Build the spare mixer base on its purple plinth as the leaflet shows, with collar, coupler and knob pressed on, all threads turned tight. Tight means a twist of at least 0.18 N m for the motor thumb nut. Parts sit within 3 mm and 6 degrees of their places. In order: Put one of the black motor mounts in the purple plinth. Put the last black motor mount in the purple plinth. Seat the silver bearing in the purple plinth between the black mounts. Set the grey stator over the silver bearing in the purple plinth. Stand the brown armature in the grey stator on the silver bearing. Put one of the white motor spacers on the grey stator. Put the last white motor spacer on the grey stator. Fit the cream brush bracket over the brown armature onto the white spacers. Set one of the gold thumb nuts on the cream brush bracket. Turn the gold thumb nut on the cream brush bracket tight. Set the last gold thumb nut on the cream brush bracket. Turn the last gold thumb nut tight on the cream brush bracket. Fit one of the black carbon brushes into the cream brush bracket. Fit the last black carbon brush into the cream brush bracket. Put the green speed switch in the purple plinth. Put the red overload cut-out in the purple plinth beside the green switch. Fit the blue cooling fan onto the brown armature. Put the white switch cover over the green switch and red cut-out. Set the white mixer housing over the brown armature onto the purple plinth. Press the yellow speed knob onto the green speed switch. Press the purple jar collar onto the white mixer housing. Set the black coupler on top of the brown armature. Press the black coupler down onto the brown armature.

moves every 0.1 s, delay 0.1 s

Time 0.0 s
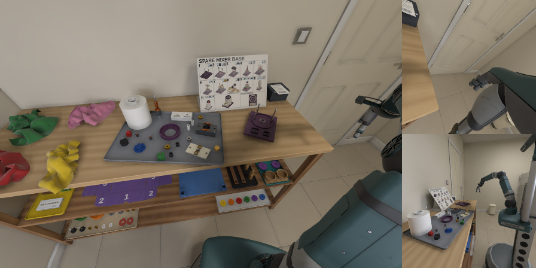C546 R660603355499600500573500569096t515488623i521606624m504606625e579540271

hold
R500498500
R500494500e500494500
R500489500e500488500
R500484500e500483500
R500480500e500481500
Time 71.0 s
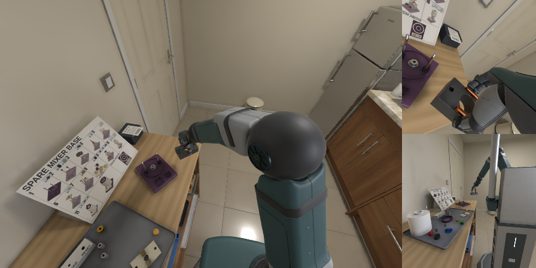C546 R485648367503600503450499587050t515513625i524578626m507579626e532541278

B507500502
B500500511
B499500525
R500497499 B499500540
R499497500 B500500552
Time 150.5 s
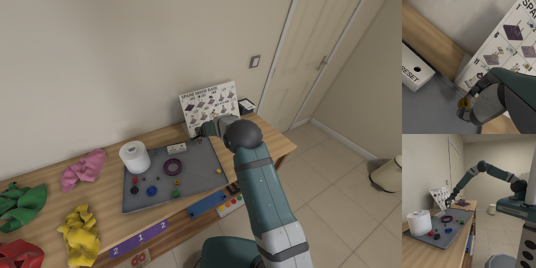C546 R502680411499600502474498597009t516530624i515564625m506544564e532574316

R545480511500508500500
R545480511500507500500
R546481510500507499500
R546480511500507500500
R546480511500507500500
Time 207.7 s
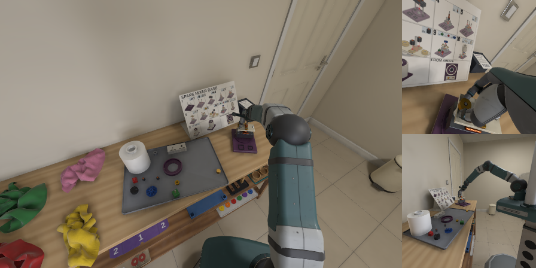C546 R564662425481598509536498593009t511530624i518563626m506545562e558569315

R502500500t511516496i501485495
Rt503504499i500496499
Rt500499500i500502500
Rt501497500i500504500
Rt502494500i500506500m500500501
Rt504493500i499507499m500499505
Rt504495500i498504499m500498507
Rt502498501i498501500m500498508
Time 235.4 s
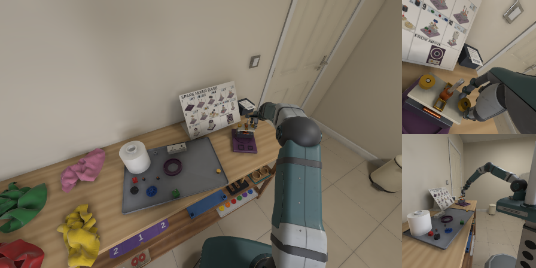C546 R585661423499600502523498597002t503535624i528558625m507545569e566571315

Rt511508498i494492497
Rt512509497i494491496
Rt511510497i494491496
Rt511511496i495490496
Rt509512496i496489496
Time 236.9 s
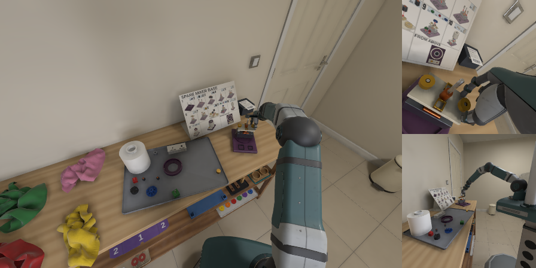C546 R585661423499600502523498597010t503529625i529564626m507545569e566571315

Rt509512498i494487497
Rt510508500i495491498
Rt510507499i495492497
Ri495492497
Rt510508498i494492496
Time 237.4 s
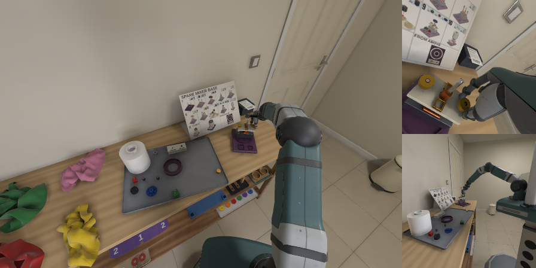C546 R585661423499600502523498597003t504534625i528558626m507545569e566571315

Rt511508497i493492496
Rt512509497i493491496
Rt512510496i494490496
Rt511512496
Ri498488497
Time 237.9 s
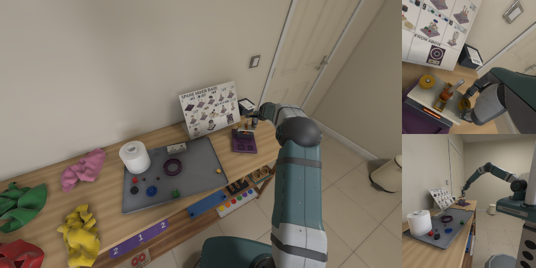C546 R585661423499600502523498597009t511530625i519563626m507545569e566571315

Rt504500500i498500500
Rt503498500i499503500
Rt502496500i499504500
Rt498497500i501503500
Rt492499500i508501500
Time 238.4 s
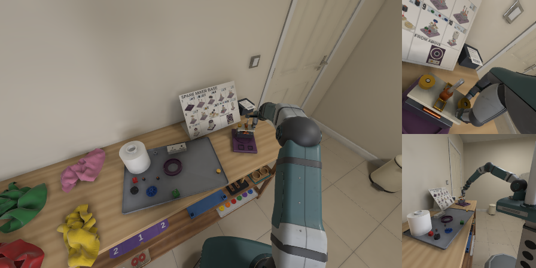C546 R585661423499600502523498597013t517527625i515565626m507545569e566571315

Rt486503500i514497500
Rt485507500i514494500
Rt491508499i507493499
Rt500510499i499491498
Rt508511499i495488497
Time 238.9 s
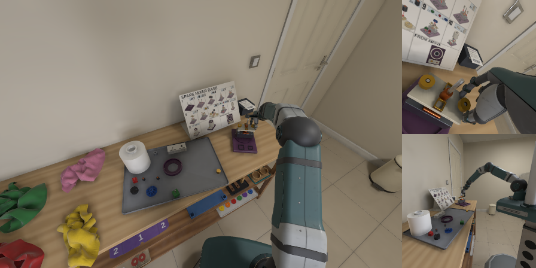C546 R585661423499600502523498597010t502529625i530563626m507545569e566571315

Rt509511499i494488497
Rt510508499i495491497
Rt510507499i495492497
Rt511507498i494492497
Rt511508498i493492497
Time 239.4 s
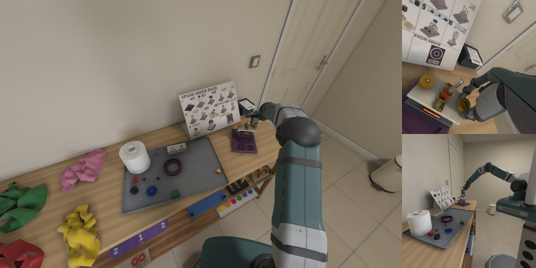C546 R585661423499600502523498597003t504534625i528558626m507545569e566571315

Rt512509497
Rt512510497i494490496
Rt512512496i495489496
hold
Rt508514496
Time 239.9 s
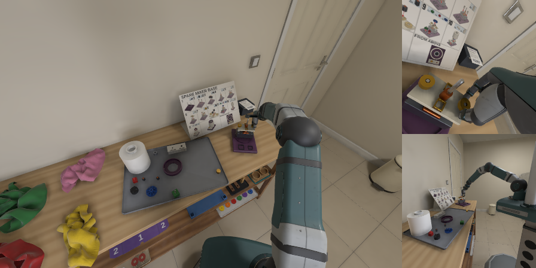C546 R585661423499600502523498597010t512529625i518563626m507545569e566571315

Rt504499500i499501500
Rt503496500i499504500
Rt500496500
Rt495498500i505502500
Rt487502500i511499500
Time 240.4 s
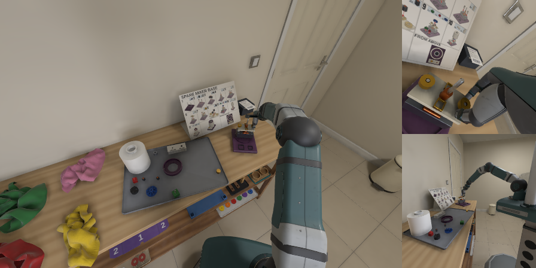C546 R585661423499600502523498597014t518526625i515566626m507545569e566571315

Rt485506500i515495500
Rt489508499i511493499
Rt497509499i503492499
Rt505511499i496489498
Rt508512499i493488497
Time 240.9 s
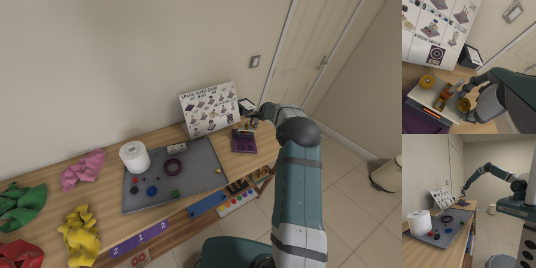C546 R585661423499600502523498597005t501533624i531560626m507545569e566571315

R500500500t510508499i494491497
Rt510507499i495492497
Rt511507499i495492497
Rt511508498i495492497
Rt511509497i494491496
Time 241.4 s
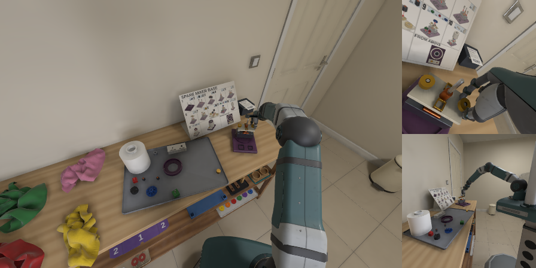C546 R585661423499600502523498597004t505533625i526559626m507545569e566571315

Rt511510497i494491496
Rt511511496i494490496
Rt510512496
hold
Rt503499500i498501500
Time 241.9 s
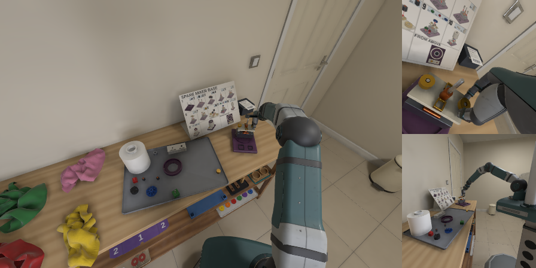C546 R585661423499600502523498597009t515530625i517563626m507545569e566571315

Rt502496500i498504500
Rt502496500i499504500
Rt497497500i502503500
Rt490500500i509500500
Rt485504500i514496500
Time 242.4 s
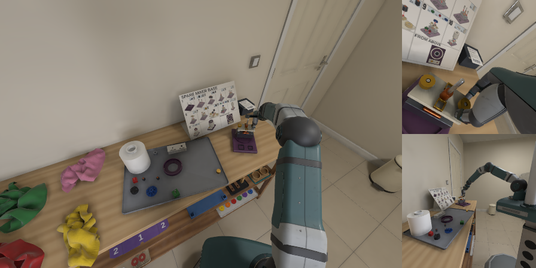C546 R585661423499600502523498597015t517525625i515567626m507545569e566571315

Rt486507500i513494500
Rt493508499i506493499
Rt502510499i498490498
Rt508512498i494488497
Rt510508500
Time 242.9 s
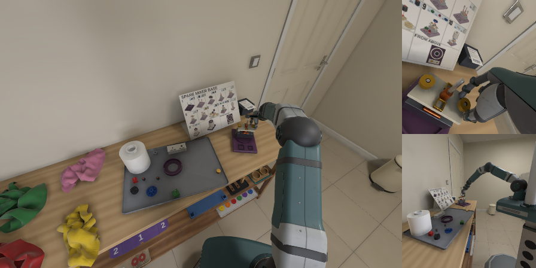C546 R585661423499600502523498597003t502534624i529559625m507545569e566571315

Ri495492498
Rt510507499i495492497
Rt510507498i494492497
Rt511508497i494492496
Rt512509497i494491496
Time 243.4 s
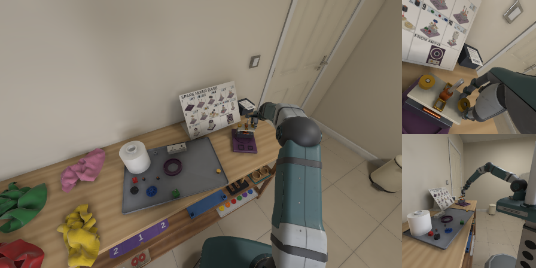C546 R585661423499600502523498597004t505533625i526559626m507545569e566571315

Rt512510496i495490496
Rt511511496i495489496
Ri497488497
Rt505500500i497500500
Rt503498500i499502500
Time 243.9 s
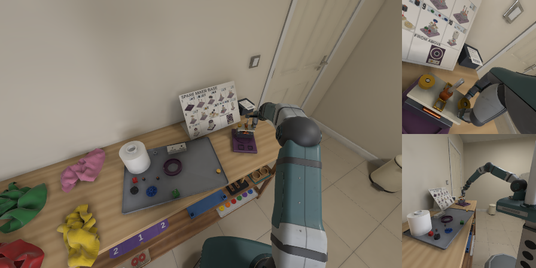C546 R585661423499600502523498597010t515529624i516563626m507545569e566571315

Rt503496500i499504500
Rt499497500i500503500
Rt493499500i506502500
Rt486502500i512498500
Rt485506500i514494500
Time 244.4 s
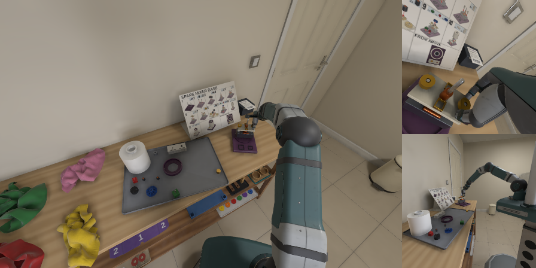C546 R585661423499600502523498597016t517525625i515567626m507545569e566571315

Rt490507499i509493499
R500500500t499509499i502491498
Rt506511499i496489497
Rt509512499i494488497
Rt510508500i495491498
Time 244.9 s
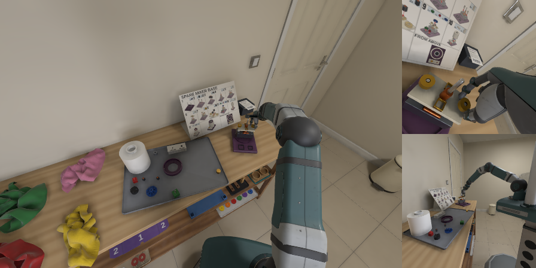C546 R585661423499600502523498597002t503534624i529558625m507545569e566571315

Rt510507499i495492497
Rt510507498i494492496
Rt511508497i493492496
Rt511509497i493491496
Rt512510497i494490497
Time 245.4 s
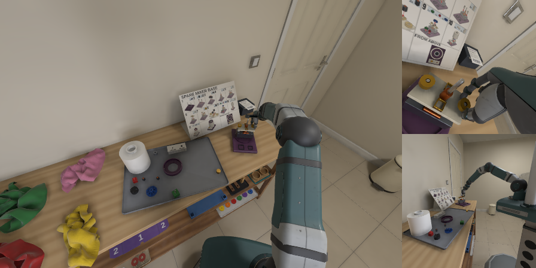C546 R585661423499600502523498597005t506532624i525560626m507545569e566571315

Rt512511497i495489497
hold
Rt508513496
Rt504500499i498501499
Rt503496500i498504500
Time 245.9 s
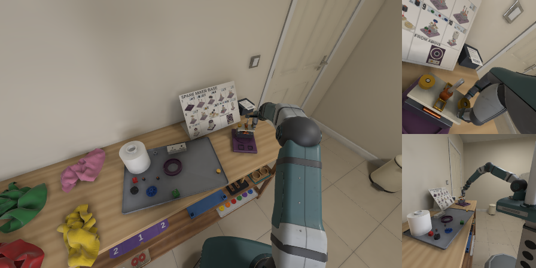C546 R585661423499600502523498597010t515529625i516564626m507545569e566571315

hold
Rt496497500i504502500
Rt488501500i510499500
Rt484505500i514496500
Rt487507500i512494500
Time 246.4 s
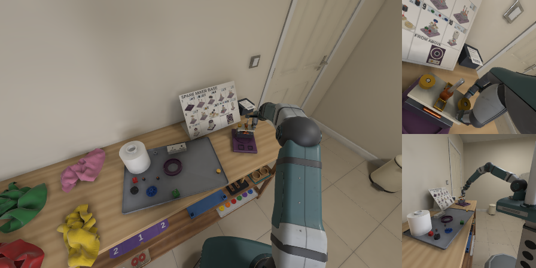C546 R585661423499600502523498597016t513525625i520567626m507545569e566571315

Rt496508499i505492499
Rt504510499i497490498
Rt509512498i494488496
Rt510508499i494491497
hold
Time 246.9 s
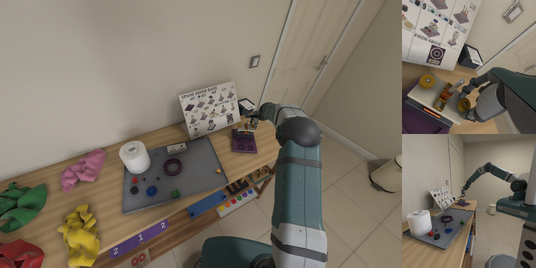C546 R585661423499600502523498597003t503534624i529558626m507545569e566571315

R500500500t510507499i495491497
Rt510508498i494491497
Rt511508497i493491496
Rt512509497i493491496
Rt512511497i494490496
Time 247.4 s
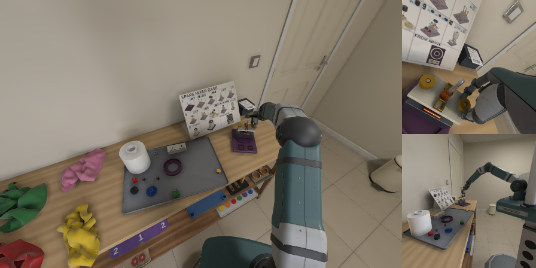C546 R585661423499600502523498597006t506532625i525560626m507545569e566572315

Rt511512496
Rt509513496
Rt505501500i498500500
Rt503498500i499502500
Rt502496500i499504500
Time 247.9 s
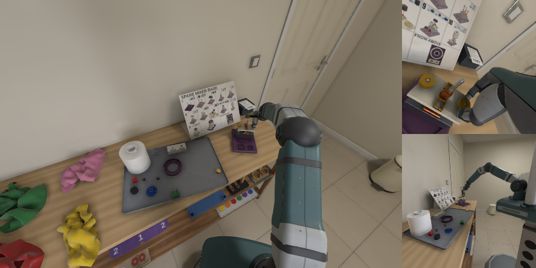C546 R585661423499600502523498597011t517528625i516564626m507545569e566572315

Rt498497499i501503499
Rt491499500i507501500
Rt485503500i513497500
Rt485507500i514493500
Rt492508500i508492500
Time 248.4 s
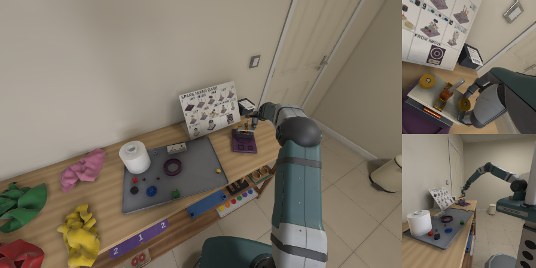C546 R585661423499600502523498597015t509526625i523567626m507545569e566572315

Rt501510499i500491498
Rt507512499i494489497
Rt509512498i494489497
Rt510507499i495492498
Ri495492497
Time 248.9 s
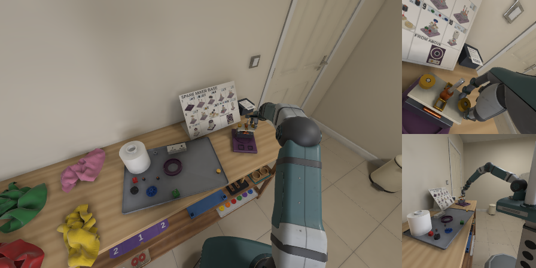C546 R585661423499600502523498597001t503535624i528558625m507545569e566571315

Rt511507498i494492496
Rt511508497i494492496
Rt511509497i494491496
Rt511510497i494490497
Rt510511497i495489497
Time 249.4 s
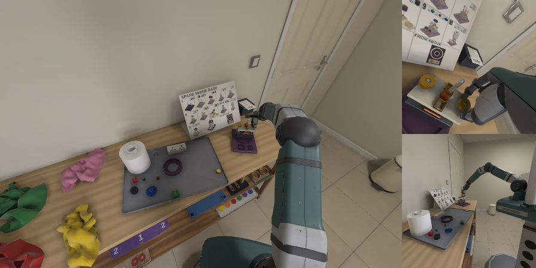C546 R585661423499600502523498597007t508531624i523561626m507545569e566572315

Rt509513497
Rt507513496
Rt503498500i499502500
Rt502496500i499505500
Rt500496499
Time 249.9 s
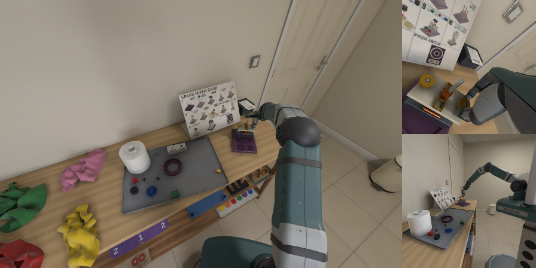C546 R585661423499600502523498597010t517529625i515563626m507545569e566571315

Rt494498499i505502499
Rt487501500i511498500
Rt484505500i514495500
Rt489507500i511493500
Rt497509500i503492499
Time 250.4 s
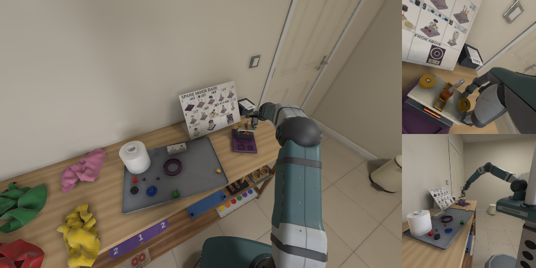C546 R585661423499600502523498597013t506527625i526565626m507545569e566571315

Rt505511499i496490498
Rt509512499i494488497
Rt510507499i495491497
Ri495492497
Rt510507499i494492497
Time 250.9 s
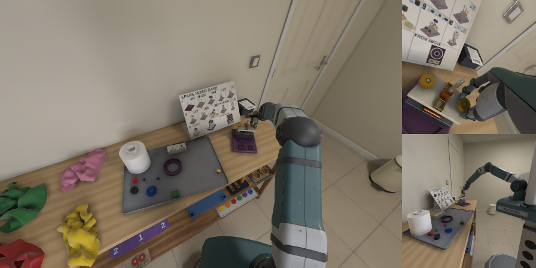C546 R585661423499600502523498597002t504534625i528558626m507545569e566571315

Rt511508498i494492497
Rt512509497i494492496
Rt512510497i494491496
Rt511511496i494490496
Rt510512496
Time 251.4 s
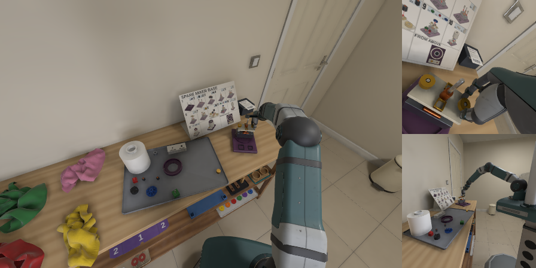C546 R585661423499600502523498597008t510530625i521562626m507545569e566572315

Rt509513496
Rt504500500i498500500
Rt503497500i498504500
R500500500t502496500i499504500
Rt497497500i502503500
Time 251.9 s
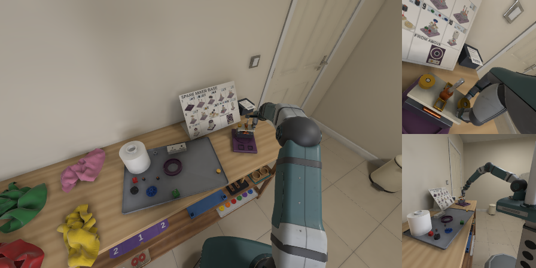C546 R585661423499600502523498597012t517528625i515565626m507545569e566572315

Rt490500500i509500500
Rt485504500i514496500
Rt486507500i513493500
Rt493508499i506493499
Rt502510499i498490498
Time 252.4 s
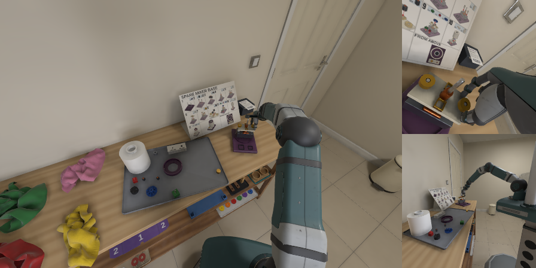C546 R585661423499600502523498597011t503528625i529564626m507545569e566572315

Rt508512498i494488497
Rt510508499
Rt510507499i495491497
Rt510507499i495492497
Rt511508498i494492496
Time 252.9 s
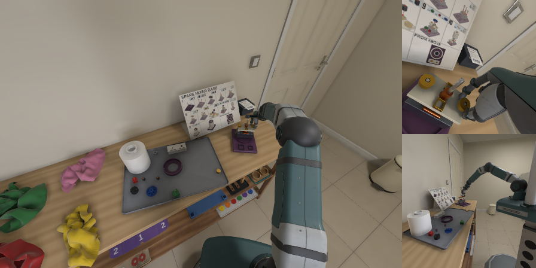C546 R585661423499600502523498597003t504534624i528558626m507545569e566572315

Ri493492496
Rt512509497i493491496
Rt512510497i494490497
Rt512512496i496489496
hold
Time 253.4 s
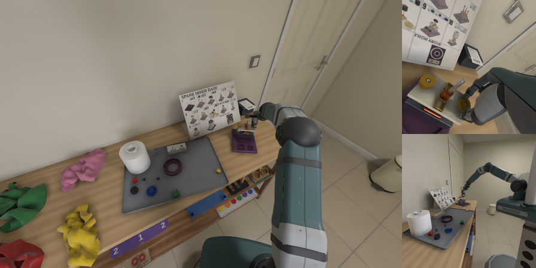C546 R585661423499600502523498597009t509530625i520562626m507545569e566572315

Rt506501500i498500500
Rt504499499i499502500
Rt503497499i499504500
Rt500497500i500503500
Rt493499500i506501500
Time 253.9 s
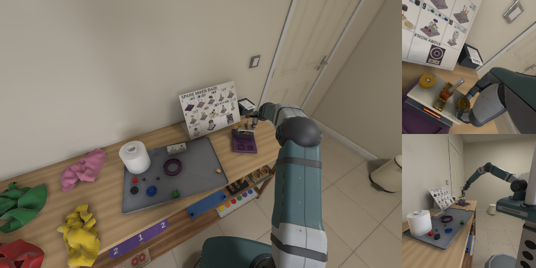C546 R585661423499600502523498597013t517527625i515566626m507545569e566572315

Rt486502500i512497500
Rt485506500i514494500
Rt490508500i509493500
Rt499509500i502491499
Rt506512499i495489497
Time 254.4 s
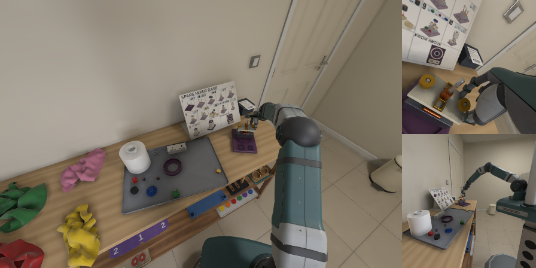C546 R585661423499600502523498597009t502530625i530562626m507545569e566572315

Rt509512498i493488496
R500500500t510508499i494491497
Rt510507499i495492497
Rt511508499i495492497
Rt511509497i494491496
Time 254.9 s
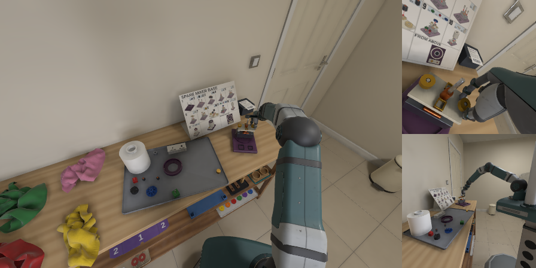C546 R585661423499600502523498597004t504533625i527559626m507545569e566572315

Rt511509497i494491496
Rt511510496i494490496
Rt510511496i495489496
Rt509512496
Ri499488497
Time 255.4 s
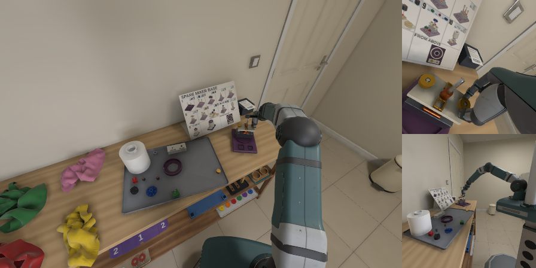C546 R585662423499600502523498597009t513529625i518563626m507545569e566572315

Rt503499500i498501500
Rt502496500i499504500
Rt501496500i499504500
Rt496497500i504503500
Rt489501500i510500500
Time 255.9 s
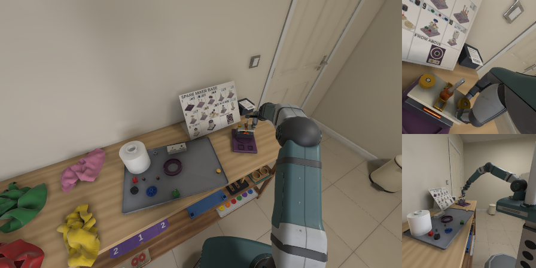C546 R585662423499600502523498597014t518526624i515566626m507545569e566572315

Rt484505500i514496500
Rt487507500i512494500
Rt495508499i504492499
Rt504510499i497489498
Rt508512499i493487497
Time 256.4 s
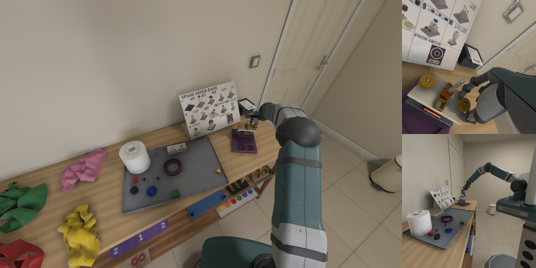C546 R585661423499600502523498597007t501531625i531561626m507545569e566572315

Rt510508500i495491498
Ri495492497
Rt510507499
Rt510508497i494492496
Rt511508497i494492496
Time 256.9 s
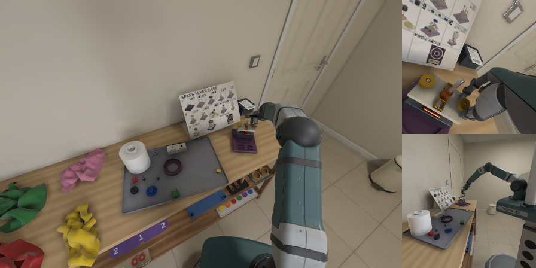C546 R585661423499600502523498597003t505533625i527559626m507545569e566572315

Rt512509497i494491496
Rt511510497i494490497
Rt510511496
Rt509512496
Rt505500500i498500500
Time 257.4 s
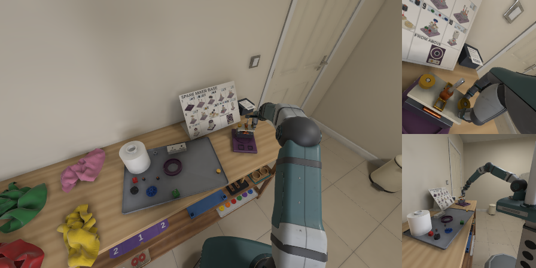C546 R585661423499600502523498597009t514530625i517563626m507545569e566572315

Rt503497500i498503500
Rt502496500i498504500
Rt498497499i501503499
Rt491499500i508501500
Rt485503500i513497500
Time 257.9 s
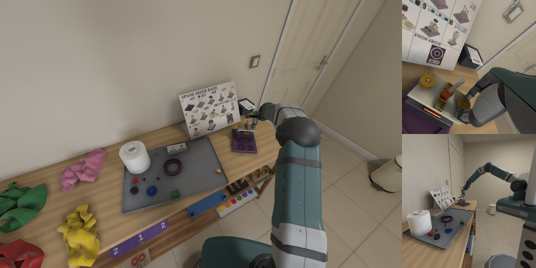C546 R585662423499600502523498597015t518526624i515567626m507545569e566572315

R500500500t485506500i513494500
Rt492508500i508493499
Rt501510499i500491498
Rt508512499i495489497
Rt509511498i494488497
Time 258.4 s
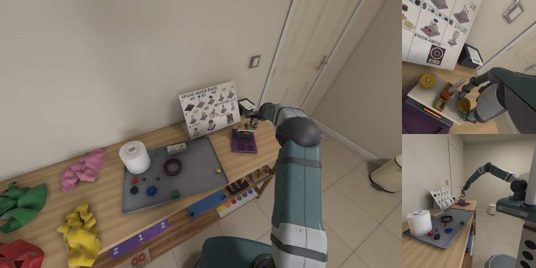C546 R585662423499600502523498597004t502533624i530559625m507545569e566572315

Rt510507499i495491498
Ri495492497
Rt510507498i494492496
Rt511508498i493492496
Rt512509497i493492496
